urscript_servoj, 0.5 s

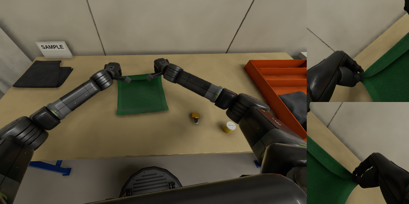R joints 56 29 -65 82 11 -47 54, 663 -118 84, 43 3 -90, 89 18 42, 2, tips 15 38 125, 22 54 127, 4 55 127, -13 47 121, -28 48 109. L joints 57 28 -66 82 10 -48 56, 662 109 84, 43 -3 -90, -89 18 -43, 0, tips 16 -38 125, 23 -52 126, 3 -50 125, -13 -47 121, -27 -49 110. Torso joints 304. Base. Head -8 52. Camera 83 -11 586, 58 -9 -81, -14 -99 0
servoj([0.9846, 0.4979, -1.1268, 1.4354, 0.1859, -0.8165, 0.9431]) # right
rq_move(250) # right
set_thumb([0.015, 0.038, 0.125]) # right
set_index([0.022, 0.054, 0.127]) # right
set_middle([0.004, 0.055, 0.127]) # right
set_ring([-0.013, 0.047, 0.121]) # right
set_little([-0.028, 0.048, 0.109]) # right
servoj([0.9982, 0.4829, -1.1523, 1.4333, 0.1687, -0.8311, 0.9726]) # left
rq_move(255) # left
set_thumb([0.016, -0.038, 0.125]) # left
set_index([0.023, -0.052, 0.126]) # left
set_middle([0.003, -0.050, 0.125]) # left
set_ring([-0.013, -0.047, 0.121]) # left
set_little([-0.027, -0.049, 0.110]) # left
set_torso([0.304])
set_base([0.000, 0.000, 0.0000])
set_head([-0.1400, 0.9090])

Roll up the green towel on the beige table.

servoj([1.0408, 0.6071, -1.0984, 1.7545, 0.3018, -1.0882, 0.9359]) # right
rq_move(255) # right
set_thumb([0.019, 0.068, 0.112]) # right
set_index([0.019, 0.035, 0.119]) # right
set_middle([0.005, 0.046, 0.122]) # right
servoj([1.0596, 0.5904, -1.1214, 1.7472, 0.3041, -1.0950, 0.9486]) # left
set_thumb([0.018, -0.066, 0.112]) # left
set_index([0.019, -0.035, 0.119]) # left
set_middle([0.004, -0.044, 0.121]) # left
set_little([-0.027, -0.050, 0.110]) # left
set_base([0.000, 0.000, -0.0002])
